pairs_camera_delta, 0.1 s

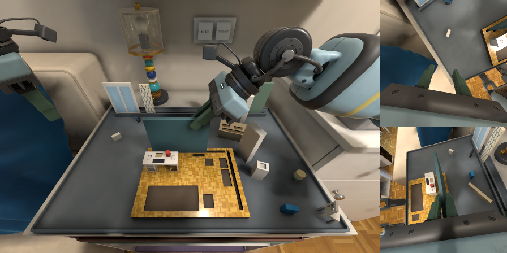R 14 -12 344, -64 54 54, -1 -71 70, 12. L -323 -39 315, 1 70 72, 74 48 -48, 45. Base. Head 0 45. Camera 391, 0 -71 -71

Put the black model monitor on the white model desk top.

R: position x=+0 y=+0 z=+0 grip=-7 | L: position x=+0 y=+0 z=+0 | base forward=+0 left=+0 turn_left=+0.0
